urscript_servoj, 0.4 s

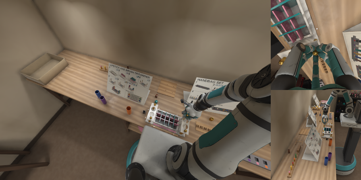R joints 13 21 136 0 23 61, 407 -76 915, -1 0 -100, 28 -96 0, 17, tips 0 -17 146, 14 -6 145, 9 12 146, -10 13 146, -17 -6 146. Torso joints 742. Base. Camera 9 212 1676, 52 20 -83, 36 -93 0
servoj([0.2200, 0.3671, 2.3781, 0.0054, 0.4006, 1.0668])
rq_move(228)
set_thumb([0.000, -0.017, 0.146])
set_index([0.014, -0.006, 0.145])
set_middle([0.009, 0.012, 0.146])
set_ring([-0.010, 0.013, 0.146])
set_little([-0.017, -0.006, 0.146])
set_torso([0.742])
set_base([0.000, 0.000, 0.0000])

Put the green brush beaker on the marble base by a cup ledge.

servoj([0.2195, 0.2752, 2.3849, 0.0052, 0.4851, 1.0677])
rq_move(201)
set_thumb([0.000, -0.025, 0.146])
set_index([0.023, -0.008, 0.146])
set_middle([0.014, 0.019, 0.146])
set_ring([-0.015, 0.020, 0.146])
set_little([-0.022, -0.008, 0.146])
